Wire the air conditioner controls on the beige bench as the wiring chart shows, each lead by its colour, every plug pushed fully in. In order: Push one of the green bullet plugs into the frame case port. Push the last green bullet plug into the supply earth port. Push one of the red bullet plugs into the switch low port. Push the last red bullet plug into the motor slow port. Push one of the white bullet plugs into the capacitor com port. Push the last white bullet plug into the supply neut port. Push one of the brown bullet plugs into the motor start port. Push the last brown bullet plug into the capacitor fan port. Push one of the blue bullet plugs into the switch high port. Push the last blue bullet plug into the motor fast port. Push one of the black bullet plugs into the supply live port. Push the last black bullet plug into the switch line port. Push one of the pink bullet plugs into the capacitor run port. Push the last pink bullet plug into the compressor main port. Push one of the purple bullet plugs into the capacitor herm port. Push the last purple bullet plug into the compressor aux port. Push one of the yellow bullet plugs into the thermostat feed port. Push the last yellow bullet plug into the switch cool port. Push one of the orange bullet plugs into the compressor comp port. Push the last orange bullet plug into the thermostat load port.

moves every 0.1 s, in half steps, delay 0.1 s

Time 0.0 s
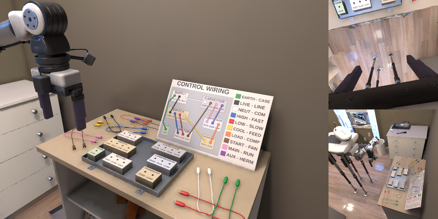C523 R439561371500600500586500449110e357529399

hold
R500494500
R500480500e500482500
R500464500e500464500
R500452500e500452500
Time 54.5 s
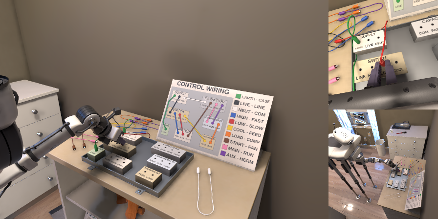C523 R455626458536575556585498447012e369613371

hold
R500520500
hold
hold
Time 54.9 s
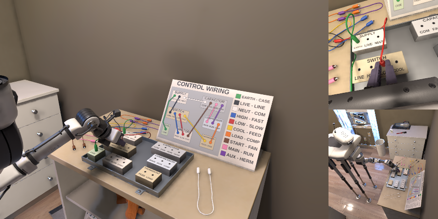C523 R455627458537574557585498447012e369615369

hold
hold
hold
hold
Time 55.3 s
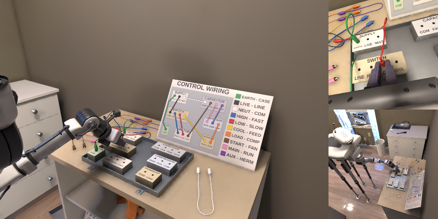C523 R455627458537574557585498447012e369615369

hold
R500510500497500501500
R500502500499500502511
R500500500
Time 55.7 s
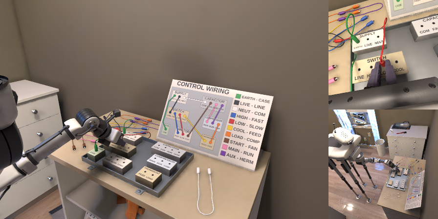C523 R455627458537573557585498447012e369615369

R500500500500500500500
hold
hold
hold
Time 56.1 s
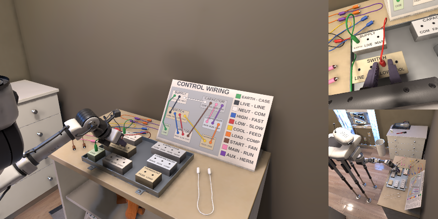C523 R455627458537573557585499447023e369615369

R499496497
R490478486
R481454475497500501500e477480501
R482418477495504503500e472456529
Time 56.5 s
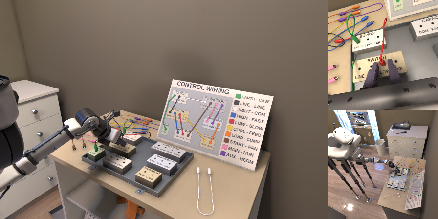C523 R454624456537574557585499447023e367613369

R487390489492510504513e474432559
R491380508489520509500e480406586
R494386525482530515500e490384600
R494416542472544527500
